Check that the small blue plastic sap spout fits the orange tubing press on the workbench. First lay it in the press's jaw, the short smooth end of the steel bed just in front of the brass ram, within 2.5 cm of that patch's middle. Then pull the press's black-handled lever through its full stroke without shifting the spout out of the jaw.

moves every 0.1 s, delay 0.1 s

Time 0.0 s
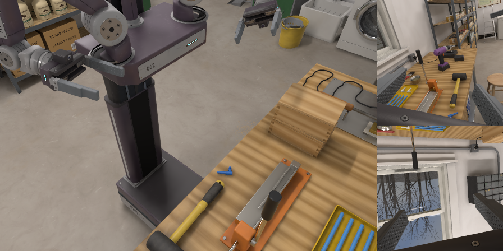C546 R451600389595511469529514595110e400531419 L551607461470517406417543535110e549536522

hold
R500502500 L500502500
R500509500e499510500 L500509500e500509500
R500518500e500518500 L501518500e500518500
R501523500e500523499 L501524500e501524500
R501524500e498524499 L500524500e502524500
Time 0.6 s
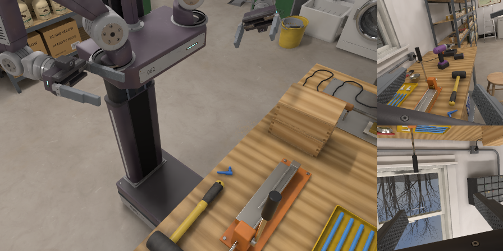C546 R451605389595511469529514595110e400535419 L551613461470517406417543535110e549540522

R501522500e499522499 L500522500e500522500
R500516500e504517503 L500516500e496517500
hold
hold
hold
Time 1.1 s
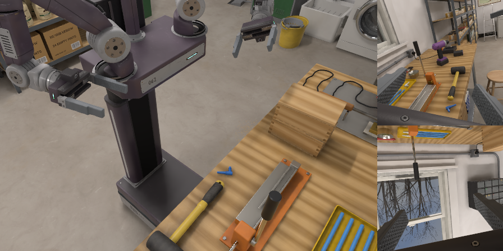C546 R451613389595511469529514595110e401545419 L551621461470517406417543535110e548550522

L501501500
hold
hold
R502502501500498502500
R504504502501495504500
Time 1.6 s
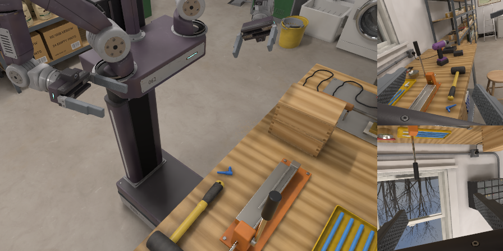C546 R451613389595511469529514595110e400545419 L551621461470517406417543535110e549550522

R507507504501490507500
R510510506501484511497
R514514508501479515500
R516517510501475518495
R516519511502473519500
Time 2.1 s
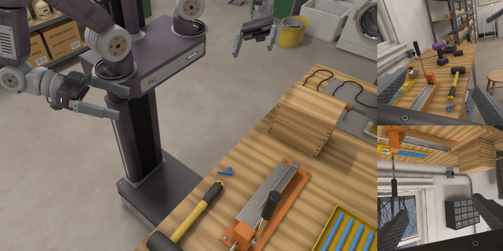C546 R456619392595530496499515599105e408542415 L551621461470517406417543535110e549550522

R516519511502473519500
R516519511501474519500
R515519510499474519495
R515520510498474520500
R516520509498474520500
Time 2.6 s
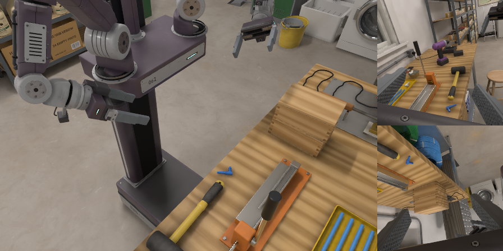C546 R465629397569560540448504585100e426539409 L551621461470517406417543535110e549550522

R517521508496474520500
R518522507494474519495
R519522507492475519500
R520523506490476519497
R523524504487477518500
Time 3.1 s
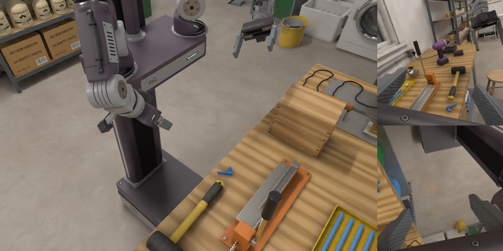C546 R475641401518582554416484552092e446540407 L551621461470517406416543535110e549550522

R526526503484477516497
R529528501481478514500
R533530501479478512496
R540532500476480508500
R546535500474481504496
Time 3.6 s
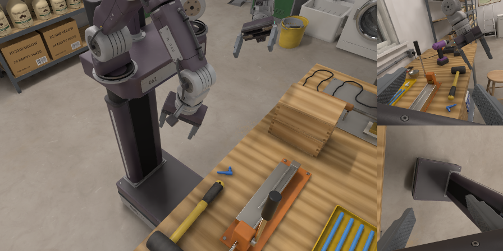C546 R490657402475594523407470522085e471545413 L551621461470517406416543535110e549550522

R550537500474484499500
R554538500476487493496
R556538501481490488500
R555537502485493485500
R548533502490496484500
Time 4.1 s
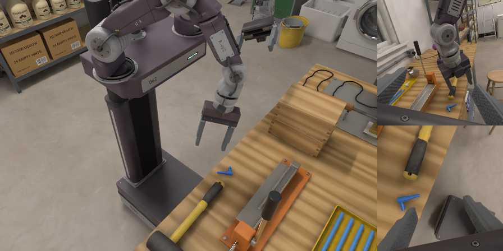C546 R519677402482596477402484509077e493559427 L551621461470517406416543535110e549550522

R539527502494498485497
R527518501497500489500
R516510500499500493500
R506504499500500496500
R500501499500500498500
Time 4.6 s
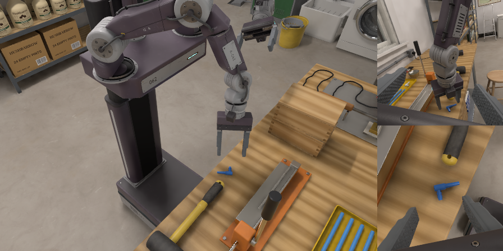C546 R535688404501595469400503507074e501569431 L551621461470517406416543535110e549550522

L498499500
hold
hold
hold
hold
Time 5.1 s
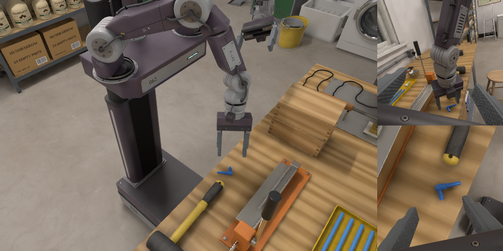C546 R536688403501595469400504507074e501569431 L551621461470517406416543535110e549550522

R497499499
hold
hold
hold
R498502499500500500492
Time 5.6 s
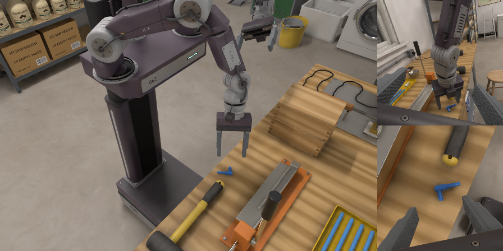C546 R535688403501595469400504507074e501569431 L551621461470517406416543535110e549550522

R498507497500500500469
R498515494
R498521493500500499483
R499523492
R499522492
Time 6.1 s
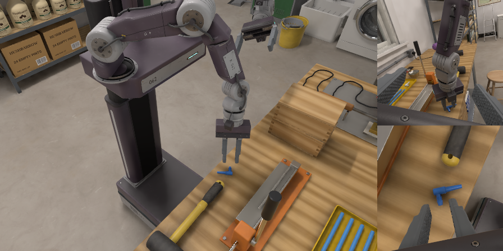C546 R535695401502595469400504507031e502574429 L551621461470517406416543535110e549550522

R499517494
R499510497
R499504499
R499500499500500499497
R498499500
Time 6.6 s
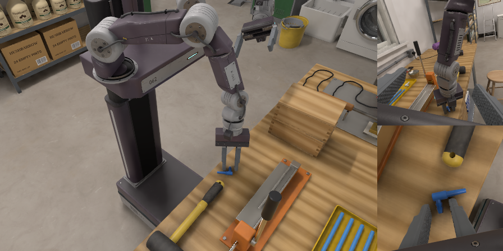C546 R535702399502595469400504507031e504581427 L551621461470517406416543535110e549550522

R498499500500500500480
hold
hold
hold
hold
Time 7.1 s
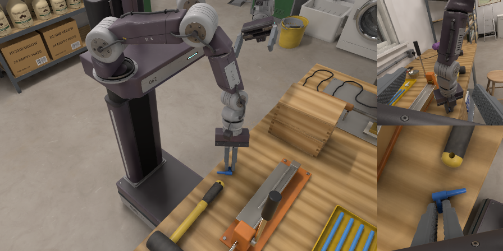C546 R535702399502595469400504507011e504581427 L551621461470517406416543535110e549550522

hold
R499494499
R499487498
R499475496500499501500
R499466492500498501500
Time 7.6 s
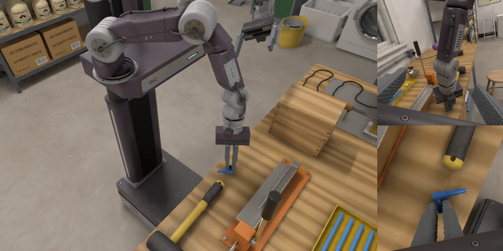C546 R535698398502595469400504507011e504579427 L551621461470517406416543535110e549550522

R499463485502494501500
R500466477504490502500
R501476471504486502500
R502485468504484501500
R503492466503481499500
